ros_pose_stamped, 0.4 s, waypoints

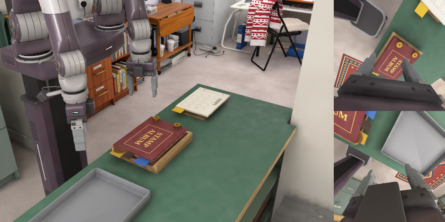R 380 -321 177, 0 0 -100, 68 -74 0, 85. L 365 -6 181, 1 1 -100, 93 38 1, 72. Base. Camera 1049 -892 747, -48 72 -50, 84 55 -1
right_pose: {position: {x: 0.3801, y: -0.3210, z: 0.1772}, orientation: {x: 0.932, y: 0.362, z: -0.001, w: 0.002}}
right_gripper: {position: 0.0855}
left_pose: {position: {x: 0.3646, y: -0.0055, z: 0.1809}, orientation: {x: -0.557, y: -0.830, z: -0.006, w: 0.001}}
left_gripper: {position: 0.0720}
base: {forward: 0.0000, left: 0.0000, turn_left: 0.000}

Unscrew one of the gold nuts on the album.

right_pose: {position: {x: 0.4188, y: -0.2331, z: 0.1462}, orientation: {x: 0.794, y: 0.608, z: 0.004, w: -0.001}}
right_gripper: {position: 0.0815}
left_pose: {position: {x: 0.3758, y: 0.0111, z: 0.1453}, orientation: {x: -0.863, y: -0.505, z: -0.005, w: 0.002}}
left_gripper: {position: 0.0590}
base: {forward: 0.0000, left: -0.0001, turn_left: 0.000}
